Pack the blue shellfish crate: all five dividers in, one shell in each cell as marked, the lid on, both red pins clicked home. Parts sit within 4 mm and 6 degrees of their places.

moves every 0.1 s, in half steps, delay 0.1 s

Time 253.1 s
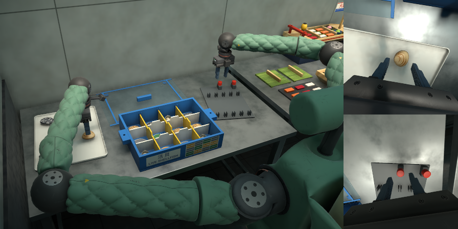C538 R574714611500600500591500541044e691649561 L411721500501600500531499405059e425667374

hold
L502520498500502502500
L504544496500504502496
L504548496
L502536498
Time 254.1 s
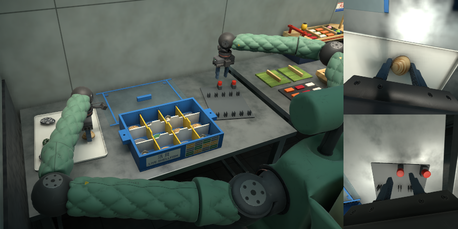C538 R574714611500600500591500541044e691649561 L411732499500600500529500404048e425671373

hold
L502496500
Le499494518
hold
hold
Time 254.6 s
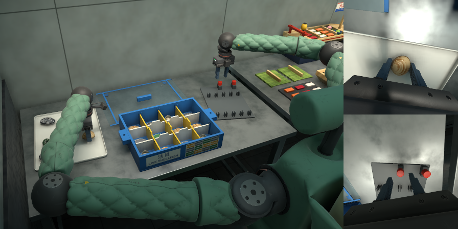C538 R574714611500600500591500541044e691649561 L411732499500600500529500404047e425670373

L504470498500500500506
L508444498500498500500
L524428493502484500500
L540428490500466500500e502482506
L549442488500452500500e502482506
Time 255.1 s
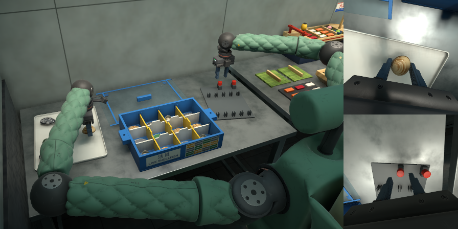C538 R574714611500600500591500541044e691649561 L414722499500600500536500407047e425669372

L551454488500442500500e502484504
L553466487500438500500
L553472487500438500500
L555476485500440500500
L555478485500440498500
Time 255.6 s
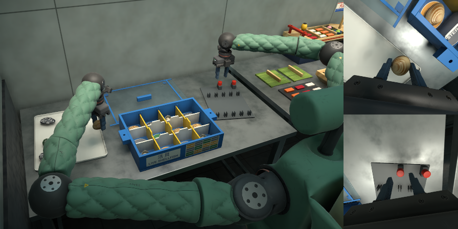C538 R574714611500600500591500541044e691649561 L428712495499600500581501441047e426666368

L555480487500440498500e500492506
L555482487500440500500e500490508
L557482487500438500500e500490508
L559486485500438500500e500492508
L559486485500438498500e500492508
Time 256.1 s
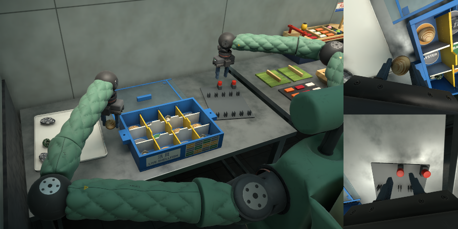C538 R574714611500600500591500541044e691649561 L441708492500600500599500487047e426665367

L557486485500440498500
L557488485500438500500
L559490485500438500500
L561490485500438500500
L559490485500440498500e500488510
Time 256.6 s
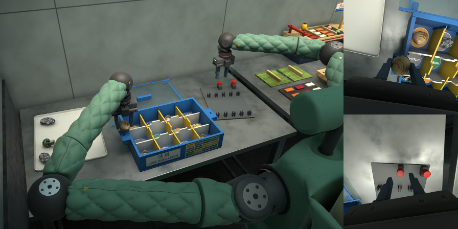C538 R574714611500600500591500541044e691649561 L457706488500600500589500546047e426664366

L557492485500438498500e503482514
L559492485500438500500e501486516
L561492485500438500500e499492516
L561494485500438500500e499490516
L559496485500438500500e501486520
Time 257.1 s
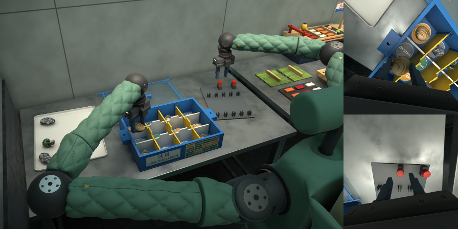C538 R574714611500600500591500541044e691649561 L472705485500600500552500585047e427661367

L561496485500438500500e501484522
L561496485500438498500e501486522
L561498485500438498500e501484522
L561500485500438500500
L559500485500438500500
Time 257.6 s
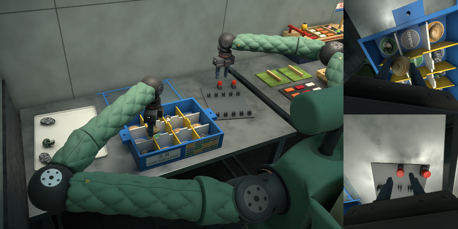C538 R574714611500600500591500541044e691649561 L487705481500600500500500600047e427657370

L559502485500440500500
L557506485500442500500
L549510488500458500500
L542512490500474498500e501486522
L526508493
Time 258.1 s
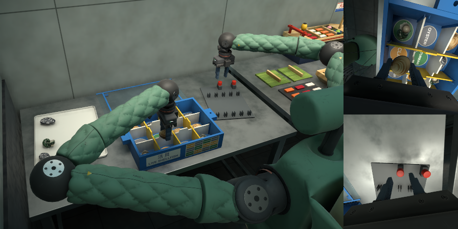C538 R574714611500600500591500541044e691649561 L500708478500600500459500591047e428654374

L512502497500496500500
hold
hold
L500522500500496500500
L500550502500494500500
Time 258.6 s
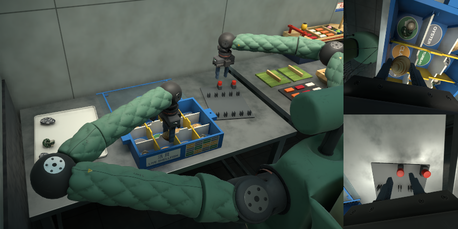C538 R574714611500600500591500541044e691649561 L501711478500600500456500590047e428654375

L500574500500494500500
L502584500e493526516
L502572498e497518518
L504552498
L504526498
